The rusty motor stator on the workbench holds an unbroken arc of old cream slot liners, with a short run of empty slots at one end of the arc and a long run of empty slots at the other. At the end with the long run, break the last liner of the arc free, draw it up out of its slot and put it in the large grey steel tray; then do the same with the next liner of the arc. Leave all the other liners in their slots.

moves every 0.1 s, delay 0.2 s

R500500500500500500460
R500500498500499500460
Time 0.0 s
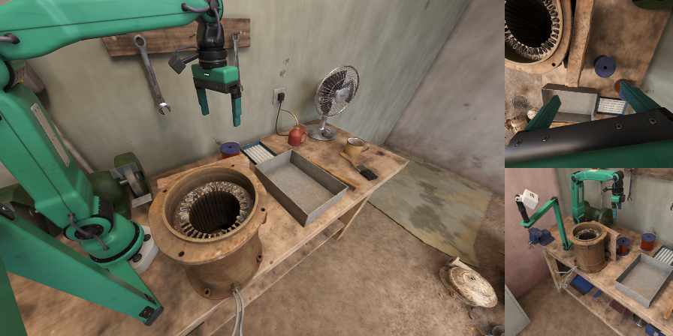C542 R477554361500600500420500560110

R499501495500497500460
R497503488500493500460
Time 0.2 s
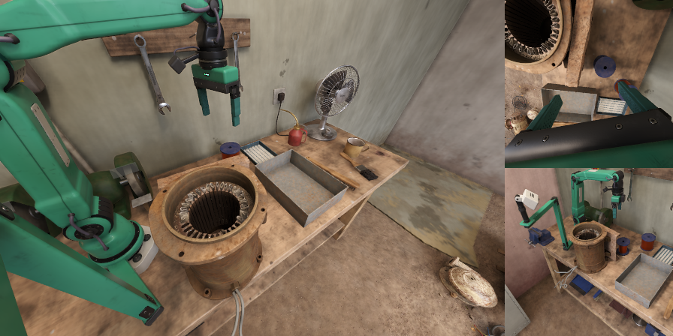C542 R477554361500600500420500560093

R495505480500489500460
R494506472500485500500
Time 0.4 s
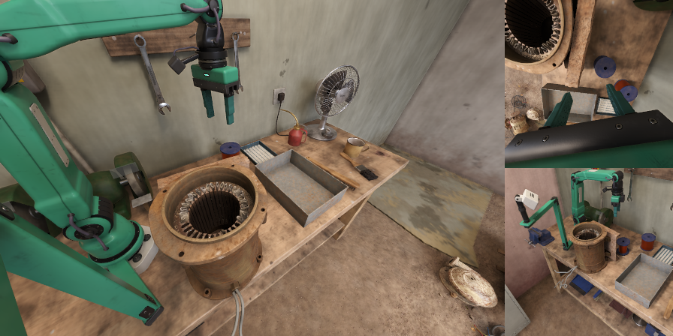C542 R477554360500600500419500559064

R493507466500481500500
R492508462500479501500
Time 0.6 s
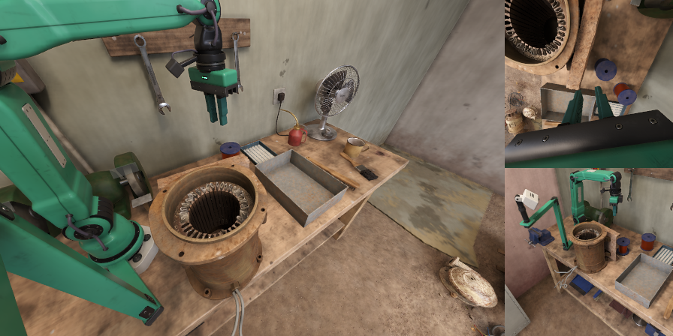C542 R476555356500600500415500553024

R491509460500478501500
R491509460500478501500
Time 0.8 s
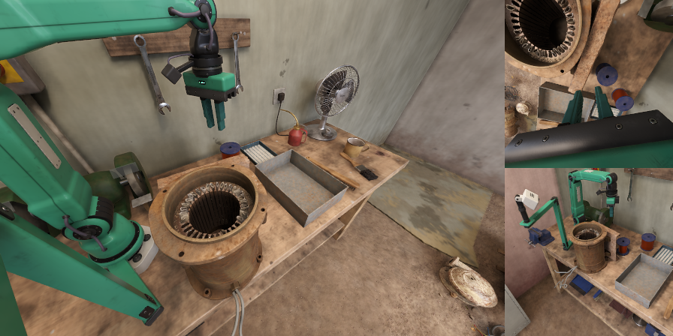C542 R475556351500600500410500543024

R491508461500478500500
R491508461500478501500
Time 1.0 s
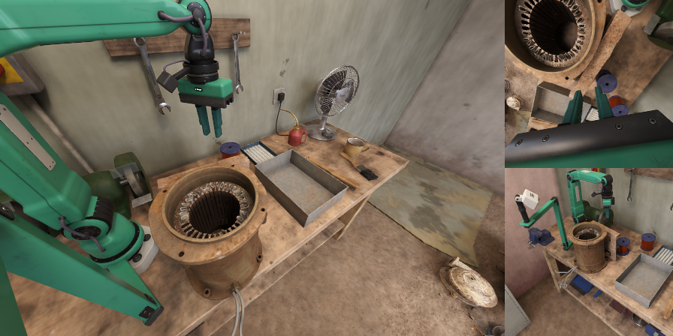C542 R474558344500600500405500531024

R491508461500478501500
R492509460500478501500
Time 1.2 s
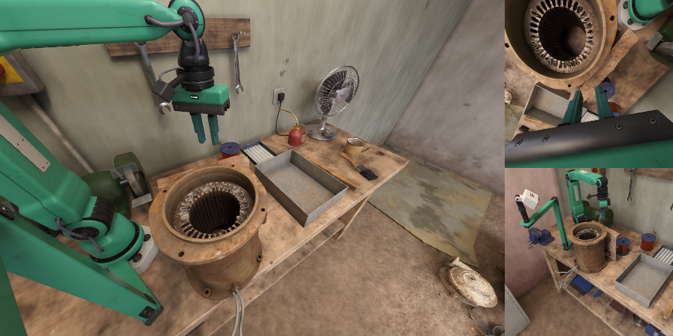C542 R472559337500600500402500519024

R492509460500478500500
R491509461500478500500
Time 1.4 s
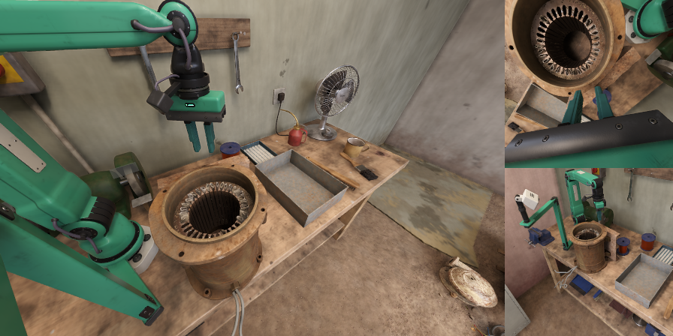C542 R471560332499600500400499510024

R491508461500477500500
R491508461500477501500
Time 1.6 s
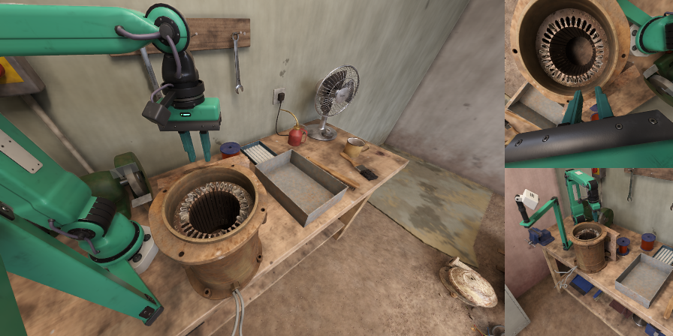C542 R469562326499600500400499497024

R491509461500478501500
R491513463501479501500
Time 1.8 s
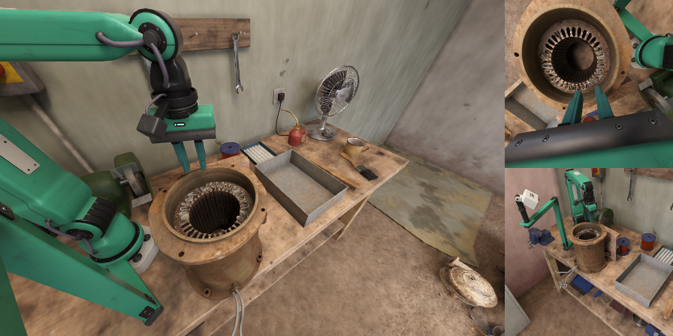C542 R467563317499600500402499481024

R491519467501482500500
R492526474501486500500
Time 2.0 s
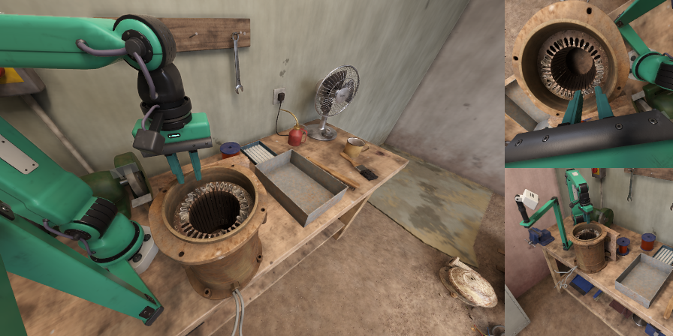C542 R466565311498600500405498468024

R493532482500490500500
R495531489
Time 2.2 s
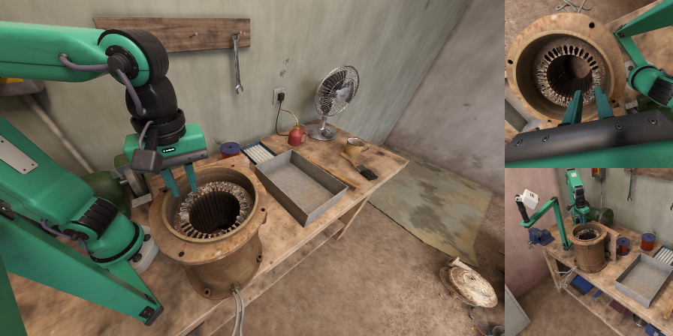C542 R465567306498600500408498460024

R497526495
R499517498
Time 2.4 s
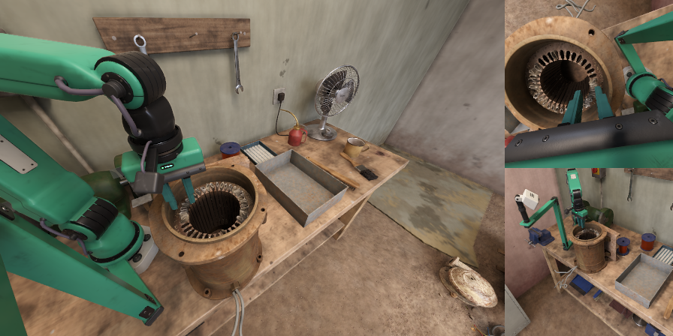C542 R463574302498600500412498453024

R500509500500500500500
hold
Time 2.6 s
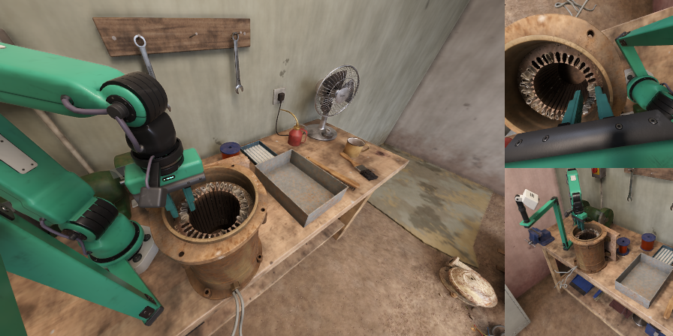C542 R463578301498600500412498452024

hold
hold
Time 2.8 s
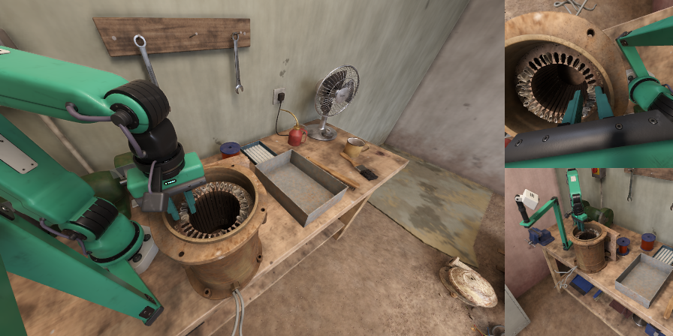C542 R462579301498600500412498452024

R499500500
R499500499
R498501498
R499503498
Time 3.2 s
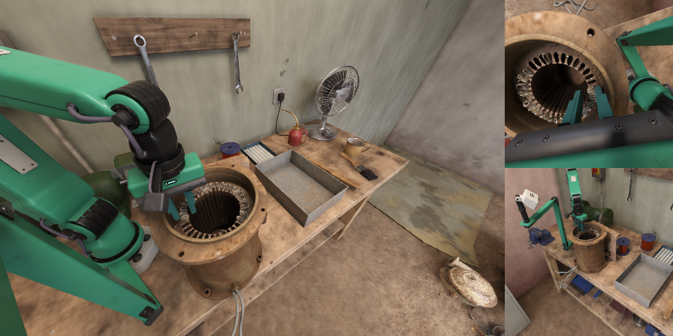C542 R462579301498600500412498452024

R499505499
R499506499
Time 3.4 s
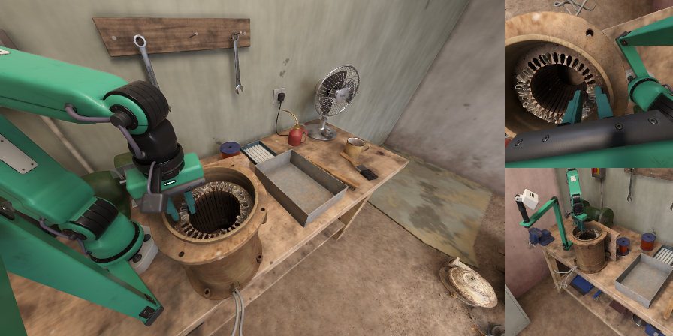C542 R462580301498600500412498452024

R499506499
R498505499
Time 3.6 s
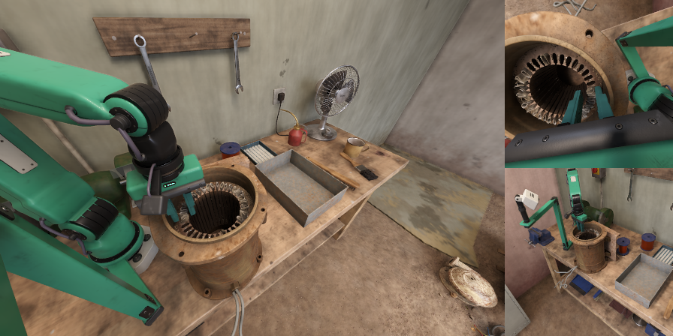C542 R462580301498600500412498452024

R498505499
R499505499
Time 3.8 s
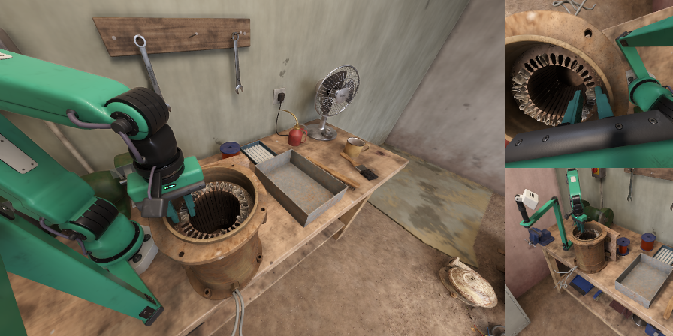C542 R462582301498600500412498452024

R499506500
R500507500
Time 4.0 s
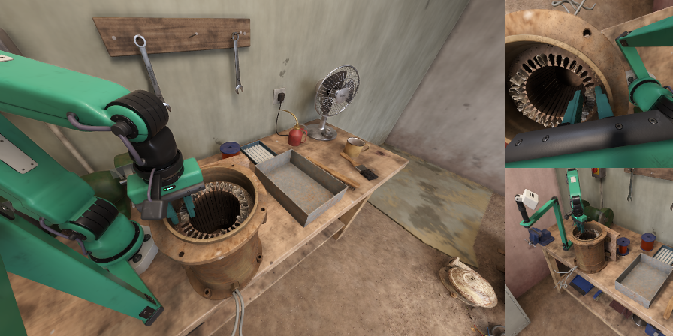C542 R461582300498600500412498452024

R500507500
R500507500
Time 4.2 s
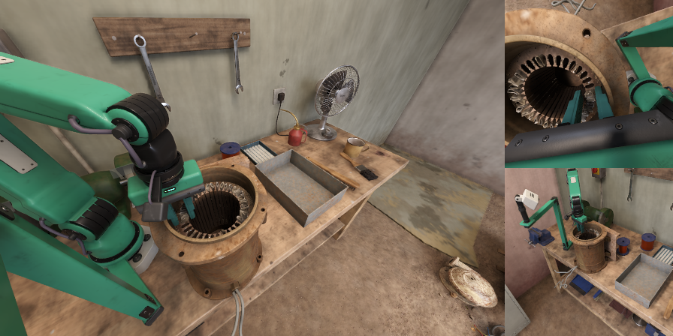C542 R461583300498600500412498453024

R500507500
R500507500
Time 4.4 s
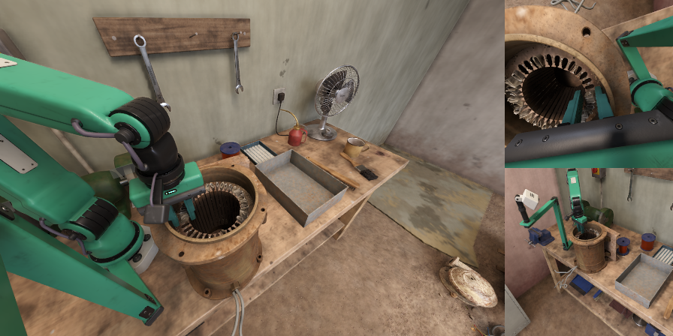C542 R461584300498600500412498452024

R500506500
R500505500
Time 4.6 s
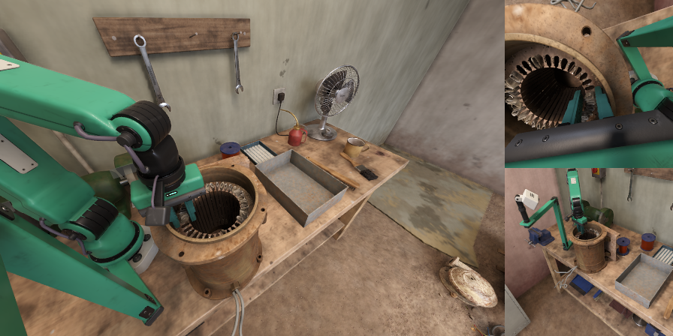C542 R461585300498600500412498452024

R500504500
R500503500
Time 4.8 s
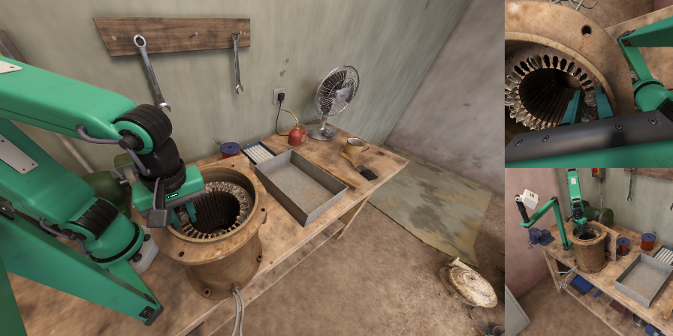C542 R461587300498600500412498452024

hold
hold
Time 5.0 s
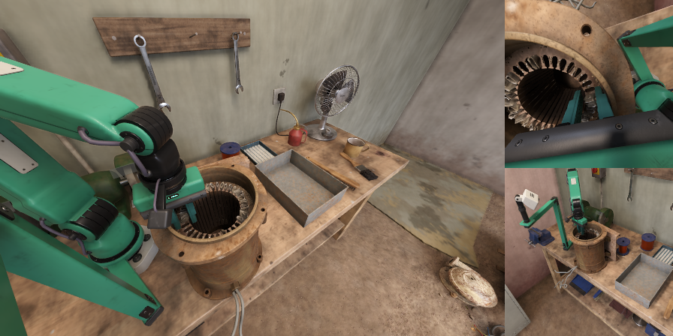C542 R461587300498600500412498453024

R500502500500500499476
hold
R500502500500500498500
hold
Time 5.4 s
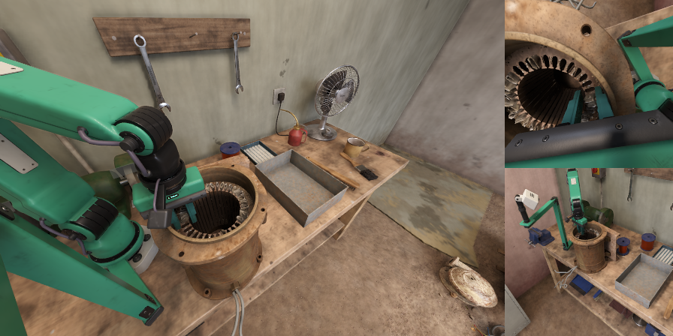C542 R461587300498600500412499453021

hold
hold
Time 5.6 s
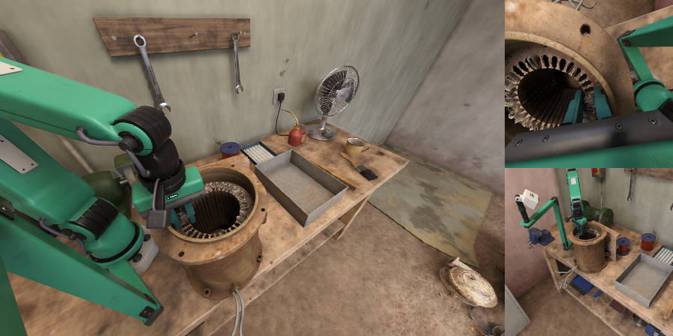C542 R461587300499600500412499453020

R501499501
R501495500
R501492500
R501488500
R502485500
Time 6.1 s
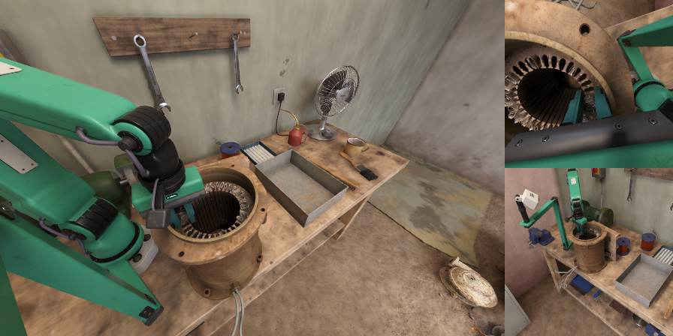C542 R461587300499600500412499453020

R500489500500500499500
R500490500
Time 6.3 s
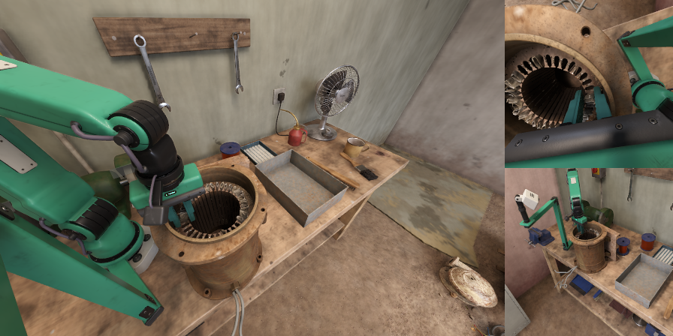C542 R461585300500600500412500453020

R500491500
R501493500
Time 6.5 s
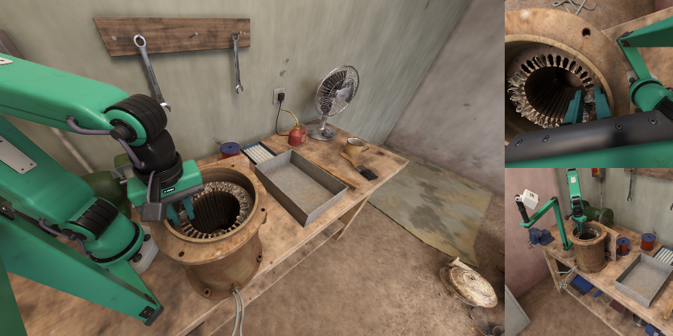C542 R461583300499600500412500453020

R501495500
hold
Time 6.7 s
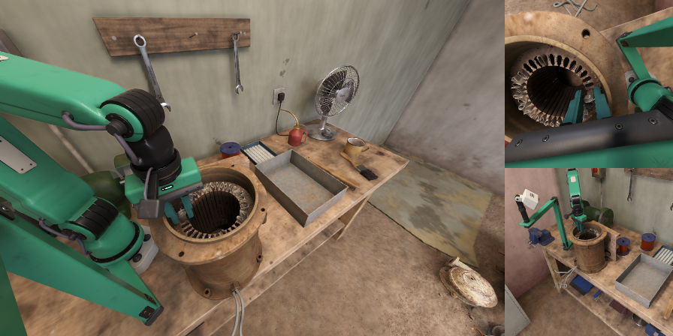C542 R461581300500600500412500453020

hold
hold
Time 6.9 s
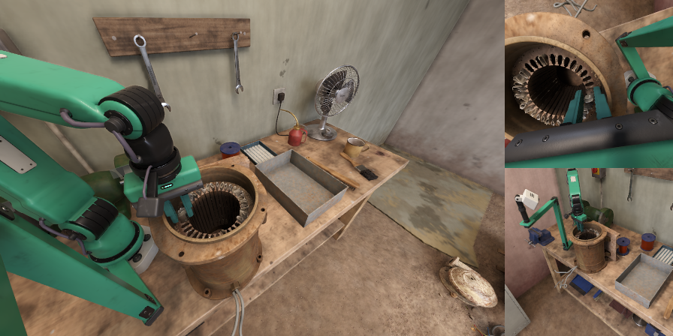C542 R461581300499600500412500453020

R500494500500500499504
R500486500
R500472500
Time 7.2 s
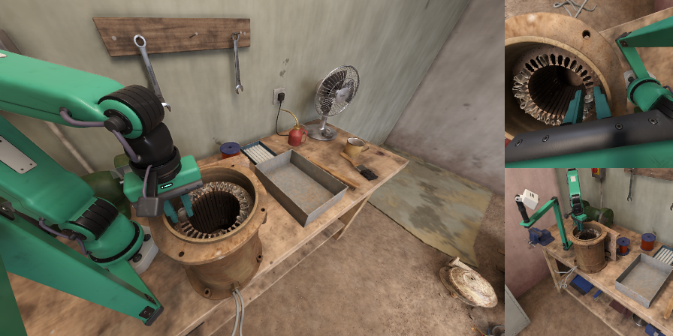C542 R461581300499600500412499453020

R500460500
R501447500
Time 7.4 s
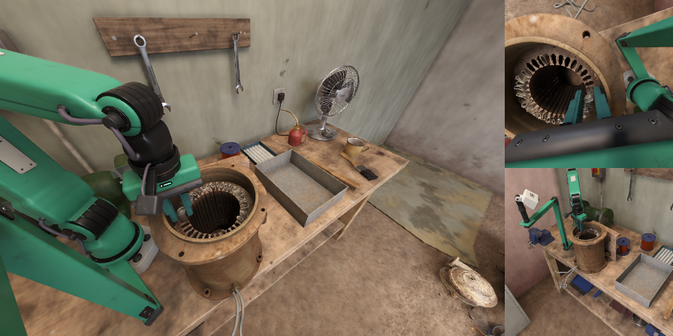C542 R461579300499600500412500453020

R500438500
R500433501
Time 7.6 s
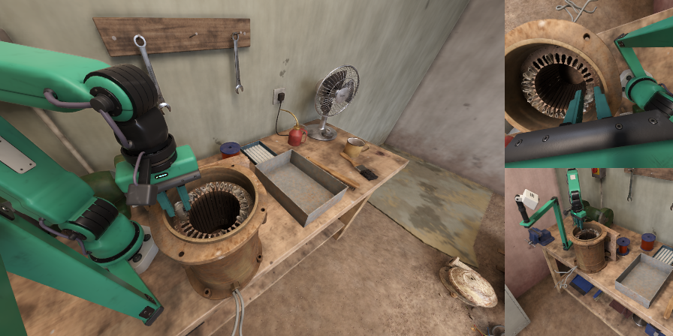C542 R461573300500600500412500453021

R500431501
R500432501
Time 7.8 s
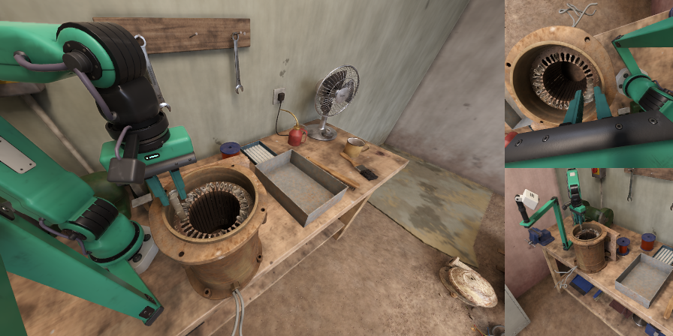C542 R462563300500600500412500453021

R502434501
R509442505500500499500
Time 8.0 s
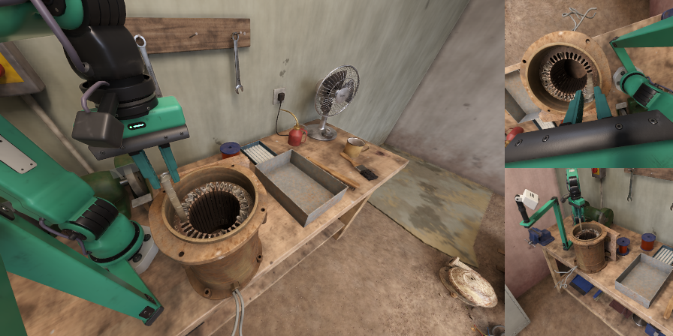C542 R461551300500600500412500453021

R518453510500499498500
R532470518500499496500
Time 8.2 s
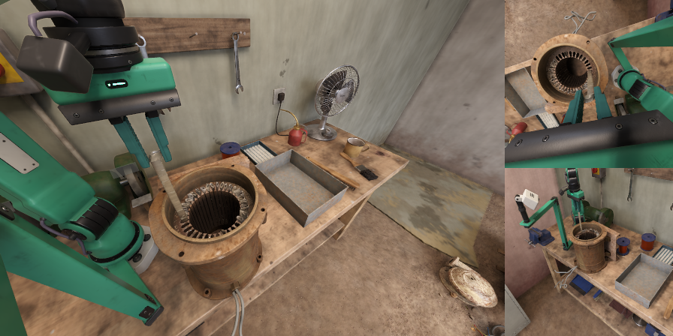C542 R462540301500600500412500453021

R544484525500499494500
R554495531500498493500
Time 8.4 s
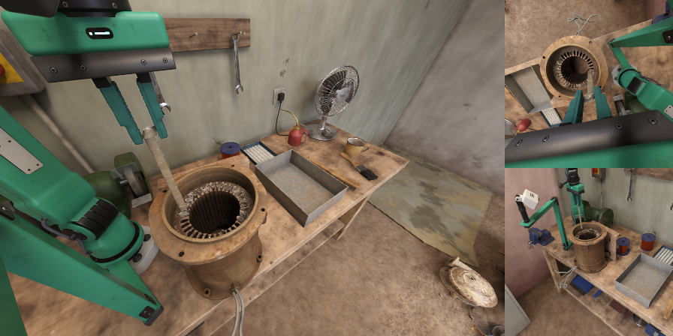C542 R464531302501600500412501452021

R559501535501498492500
R561504537501498491500
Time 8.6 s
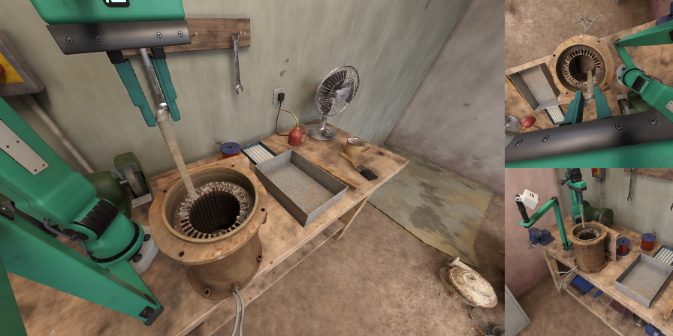C542 R470527305504600500412504452021

R561504538502498491500
R562504538502498491500
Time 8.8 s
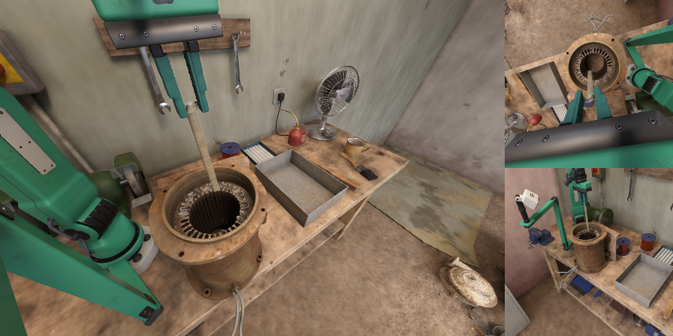C542 R480527310508600500413507451021

R562504538502498491500
R562505537502498491500
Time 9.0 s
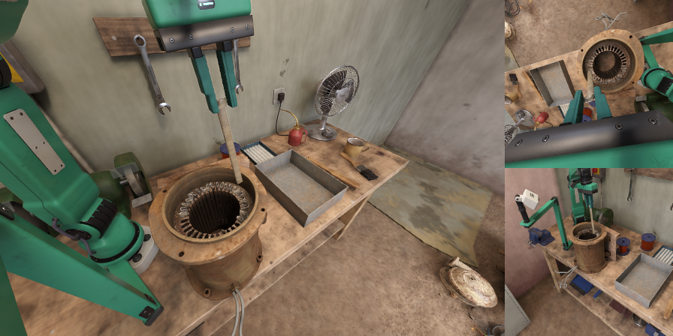C542 R490528316513599501414512450021

R561505537503498491500
R559508536503498492500
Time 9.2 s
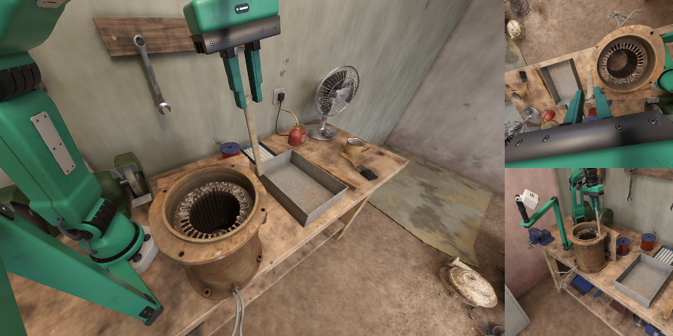C542 R501528322518598502416517449021

R557513535502499493500
R551523532502499495500
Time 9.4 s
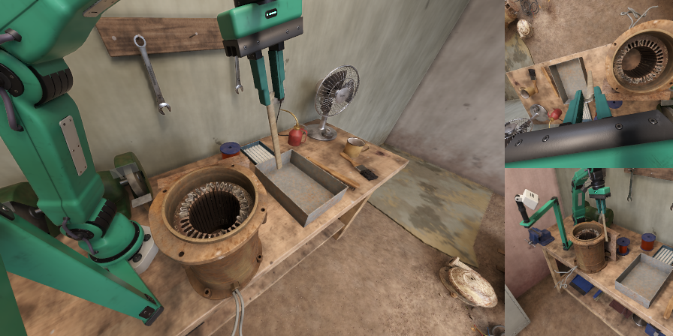C542 R511529328523597504417521448021

R546533528501499497500
R540543525501498499500
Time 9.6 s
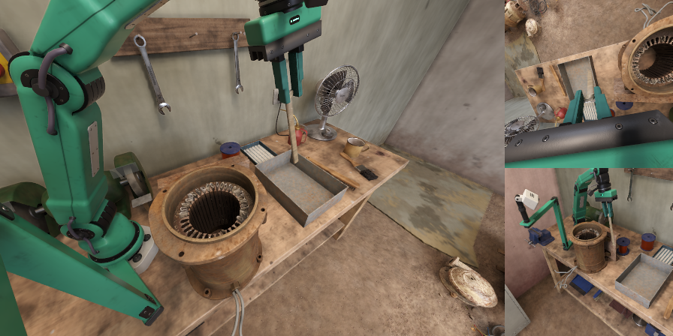C542 R521531334527596505419525448021

R536551522500498501500
R534555522500499502500
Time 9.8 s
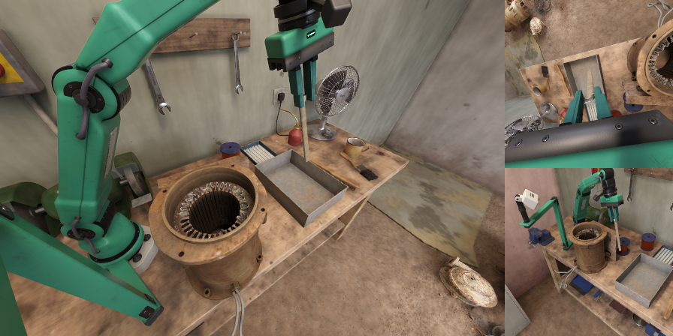C542 R529536339529596506419528448021

R533557521500499503500
R532557520
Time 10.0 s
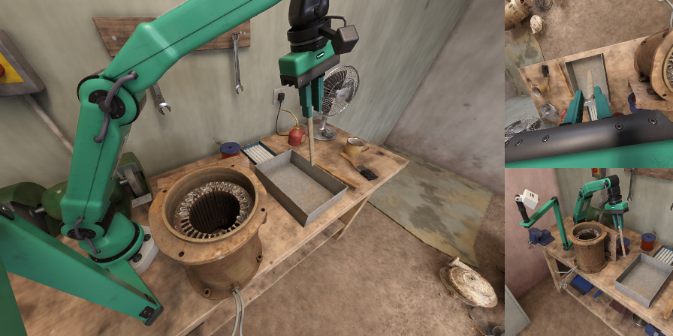C542 R535544343528596507420527447021

R530558518499499503500
R525560515499499503500
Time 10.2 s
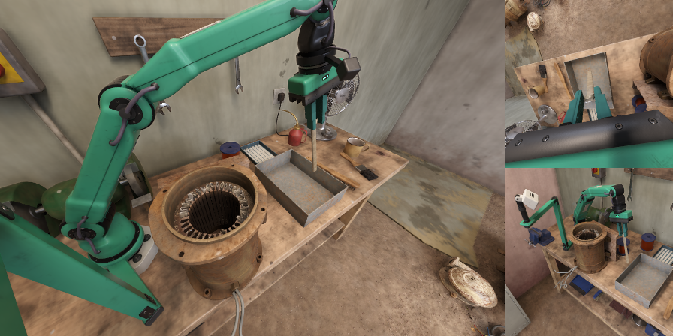C542 R541553346527596507420526446021

R519562512499499504500
R511565508499500505500
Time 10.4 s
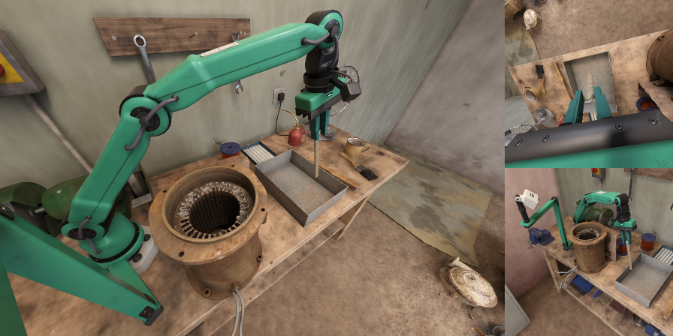C542 R546563349525597507420525446021

R505566504499500505500
R501563501498500505500
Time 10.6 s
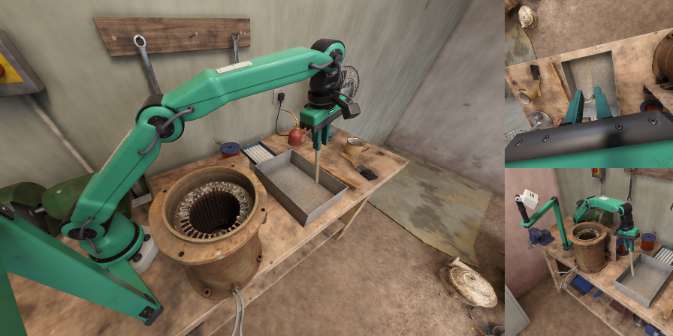C542 R550573351523597506419522445021

R500556500498500505500
R499542500499500504500
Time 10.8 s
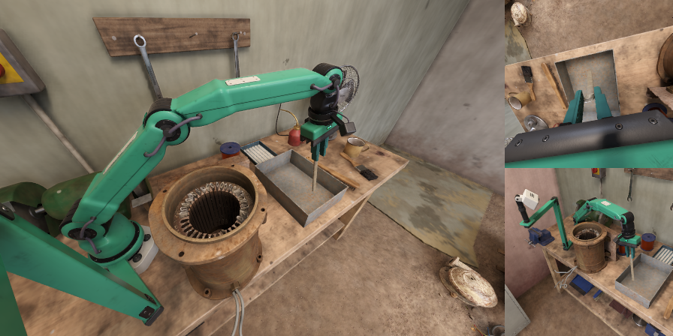C542 R551584352520598505419519445021

R499528500499500503500
R499515500
